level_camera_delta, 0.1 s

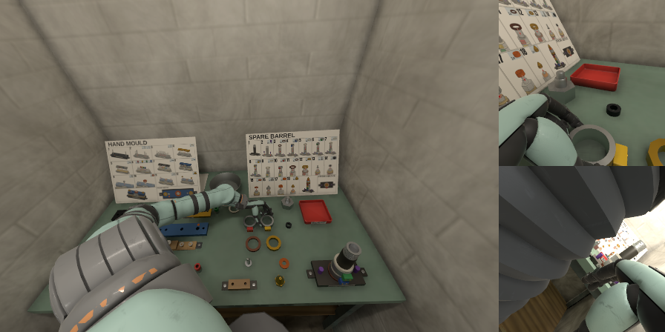R 214 625 -122, -2 93 36, -20 -36 91, 81, tips 13 -10 103, 18 89 104, 3 90 105. L 41 619 409, 46 71 -54, -76 -1 -65, 31, tips 12 -9 105, 12 -67 105, 5 -36 57. Base. Head 45 36. Camera 638, -3 63 78, 100 5 0

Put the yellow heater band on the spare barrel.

R500500500500500500500t500500500 L500500500500500500485t501477496i503524495m500500498 B500500500 E500500
